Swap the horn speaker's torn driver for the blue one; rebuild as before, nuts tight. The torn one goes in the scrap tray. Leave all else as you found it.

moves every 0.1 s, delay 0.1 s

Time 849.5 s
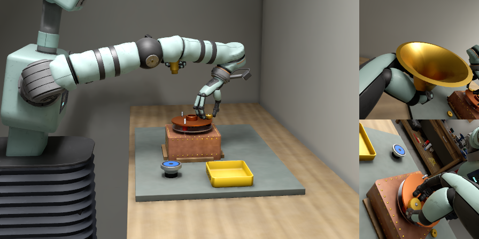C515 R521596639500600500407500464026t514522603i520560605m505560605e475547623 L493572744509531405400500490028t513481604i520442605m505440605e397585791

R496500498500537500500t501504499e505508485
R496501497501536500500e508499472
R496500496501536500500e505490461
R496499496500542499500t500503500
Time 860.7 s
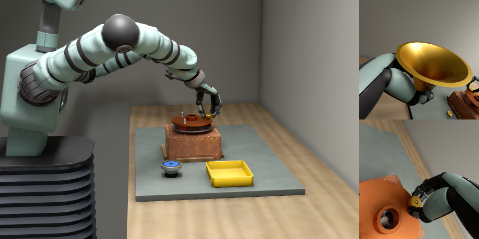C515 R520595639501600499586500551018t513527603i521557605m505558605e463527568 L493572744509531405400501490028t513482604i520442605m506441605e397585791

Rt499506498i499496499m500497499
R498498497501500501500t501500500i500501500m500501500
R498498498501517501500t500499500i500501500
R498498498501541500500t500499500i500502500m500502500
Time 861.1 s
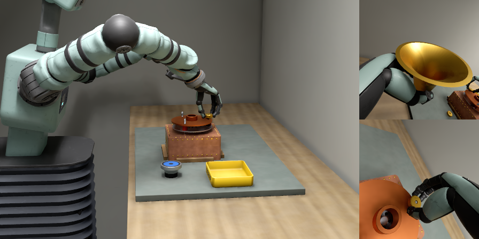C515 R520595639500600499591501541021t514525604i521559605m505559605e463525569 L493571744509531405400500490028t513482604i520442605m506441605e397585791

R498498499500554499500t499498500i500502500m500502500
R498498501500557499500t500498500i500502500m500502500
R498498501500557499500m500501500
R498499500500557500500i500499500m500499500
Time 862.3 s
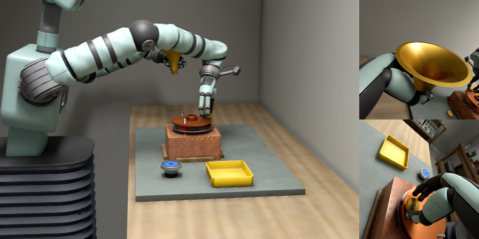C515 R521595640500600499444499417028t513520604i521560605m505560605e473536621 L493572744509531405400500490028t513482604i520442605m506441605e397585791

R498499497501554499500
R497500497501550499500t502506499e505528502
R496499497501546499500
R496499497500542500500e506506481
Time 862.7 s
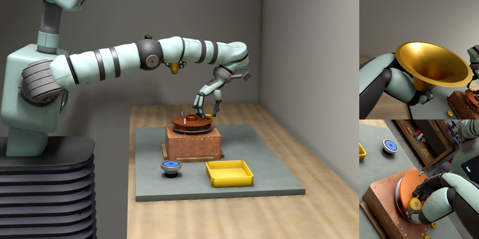C515 R521595640501600500402501480025t514523603i521560605m505560605e475547622 L493572744509531405400500490028t513482604i520442605m506441605e397585791

R496499495500539501500e506497470
R496499495500540500500
R496499497501545499500
R496498499501550499500t500503500
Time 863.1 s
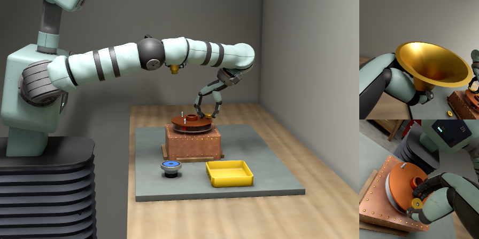C515 R521596639500600498409501542023t514524603i521560605m505560605e477541604 L493571744509531405400500490028t513482604i520442605m506441605e397585791

R497497499501555499500t500502500
R497497500502557499500t500501500e483475447 Le503499500
R498497500502558499500t499499500
R498497500501558499500
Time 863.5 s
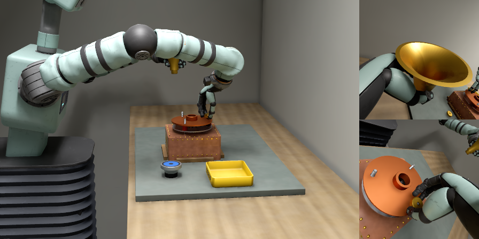C515 R521596639500600498472502596023t514525603i521560605m505561605e470530582 L493571744509531405400500490028t513482604i520442605m506441605e396585791

R498497499501558499500t499499500
R498497499502552498500t499499501i499497500m500501500e478469493
R498497500502530498500t499500501i499495500
Ri499495500
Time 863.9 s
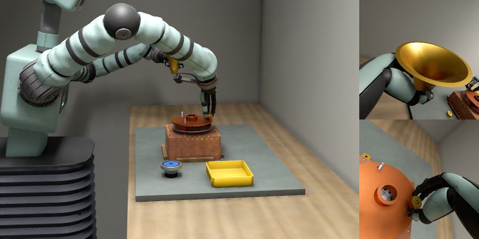C515 R520595639500600499540501592024t513524604i521558605m505561605e462518577 L493571744509531405400501490028t513482604i520442605m506441605e397585791

R499499499t500502500i499498500m500497500
R499499498500493500500t501510497i499495498m500494498
R499499498500473500500t501511496m500493498
R499499498500455500500t501512496i499493498m500494498
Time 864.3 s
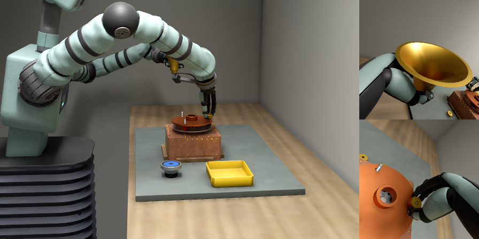C515 R520595639500600499524501597019t513526603i520557605m505559604e464522575 L493571744509531405400501490028t513482604i520442605m506441605e397585791

R499498498500446500500t501513496i499493498m500494498
R499499499500443500500t501514496i498491498m500492498
R498499500500443501500
R498499500500443501500t500515495i498490498m500490498
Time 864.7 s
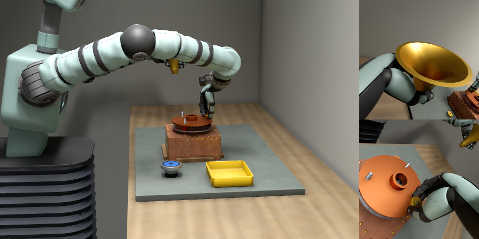C515 R521595639501600499443501582018t514527604i520556605m505559604e474536587 L493572744509531405400500490028t513482604i520442605m506441605e396585791

R498499499499444500500m500491497
R497499499499447500500
R496499500499458501500
R496498500499470500500t501517494m500491497
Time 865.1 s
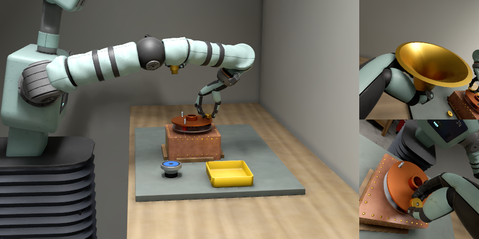C515 R521595639500600500402500520018t513526604i519554605m505557604e477545611 L493572744509531405400500490028t513482604i520442605m506441605e396585791

R495499499499475500500
R494499500499476499500
R494499500499472499500e494499522
R495499499499459500500i500494498m500494498e492495523
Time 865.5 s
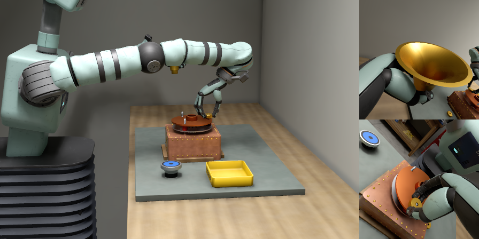C515 R521595639500600500402500481018t514524604i519553605m505556604e476547621 L493571744509531405400500490028t513482604i520442605m506441605e396585791

R495498499499448500500e494482510
R495498498499443500500e495471494
R495498498499442500500e494468486 Lt500487497i499506499
R495498498499442500500t497519493
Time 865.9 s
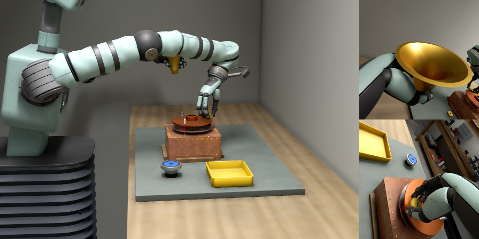C515 R521595640500600500447500415018t516524604i520553605m505555604e473536620 L493572744509531405400500490028t513482604i520442605m506441605e396585791

R495498497500442500500
R495498497500442500500
R495499497500443500500
R496499497500443500500t495519493
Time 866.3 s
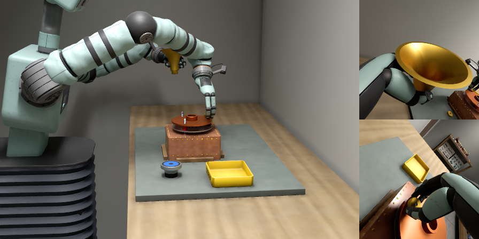C515 R521595640500600499531499405018t516525604i521554605m506556604e469523608 L493572744509531405400500490028t512481604i520442605m506440605e396585791

R496498496500442500500
R496499495500442500500
R496499495501443501500
R496499495501443501500
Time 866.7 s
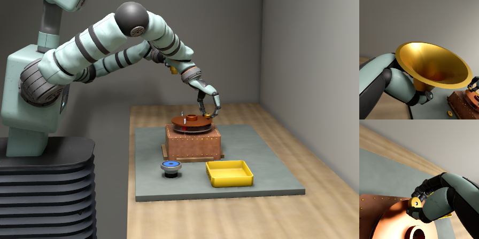C515 R521595640500600499593500463018t514525604i521555605m506557605e466519588 L493572744509531405400500490028t512481604i520442605m506440605e396585791

R497500495500442500500 Lt502487497
R497500495500442501500
R498499495501450501500
R499499495502472499500m499490497
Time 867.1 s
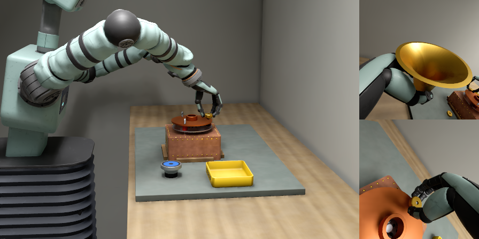C515 R520595640500600498590501544018t512527603i521556605m506559605e463526569 L493571744509531405400501490028t512481604i520442605m506440605e397585791

R500499496
hold
hold
R499496496
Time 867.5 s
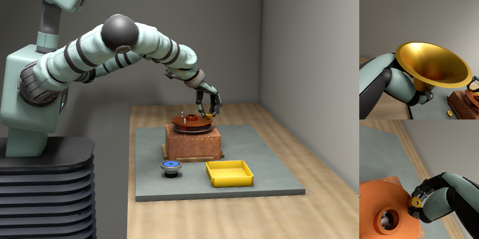C515 R520595640501600499586499550018t512527603i521556605m505559605e463527568 L493571744509531405400501490028t513481604i520442605m506440605e397585791

R499493496500500501500
R499492497
R499490497t499515495i498491498
R499489497
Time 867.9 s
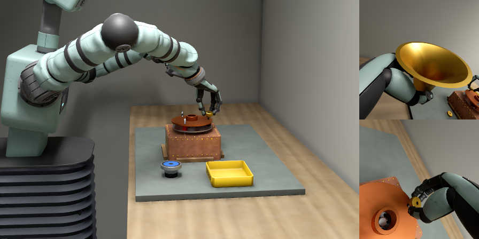C515 R520592639500600499586501550018t512527603i521555605m505559606e462526567 L493571744509531405400500490028t513481604i520442605m506440605e397585791

R498490498
Rt502513496i498495498m500490496
Rt503510497i499498499m500492497
R498498500
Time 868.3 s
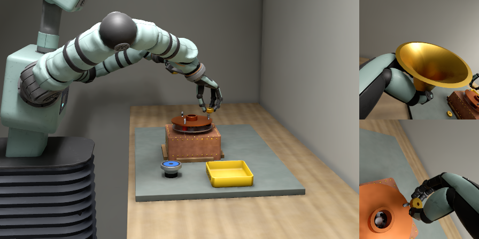C515 R520590639500600499586500550018t510526603i520554605m505559605e461525567 L493571744509531405400500490028t513481604i520442605m506440605e397585791

Ri499497499 Lt503487497
R499498500i499496499
R499495506501503500500
R498491514501507500500
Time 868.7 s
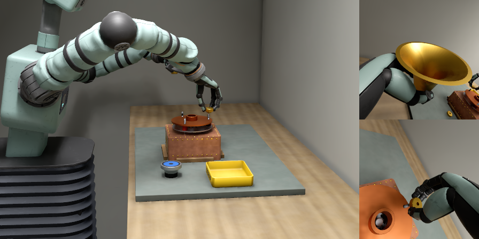C515 R520590640500600500587500549018t511526603i520555605m505559605e461524568 L493571744509531405400500490028t514481604i520441606m506441605e397585791

R498492527500512499500
R498497539500516499500
R498508548500520500500t502512497i499495499
R499519552500524500500t502514496i499494499m500491497
